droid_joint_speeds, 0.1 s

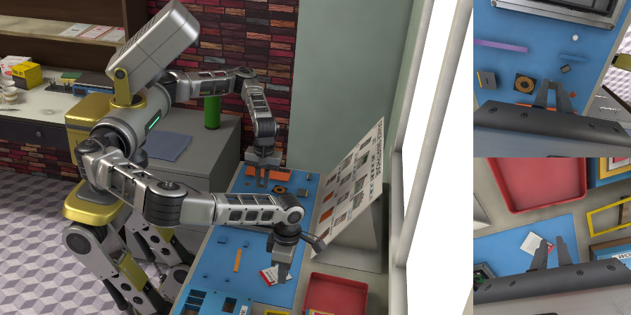R joints 98 36 -111 72 -79 76 35, 545 -242 54, 0 0 -100, -2 -100 0, 18. L joints 83 46 -93 112 83 -85 -27, 401 168 34, 0 0 -100, -100 6 0, 16. Torso joints 349. Base. Camera 658 -1200 994, -21 82 -53, 97 26 2

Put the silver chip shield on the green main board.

[0.00, 0.00, 0.00, 0.00, 0.00, 0.00, 0.00, 0.84, 0.02, -0.75, 0.09, -0.56, 0.06, -0.12, 0.26, 0.87, 0.000, 0.000, 0.000, 0.00]
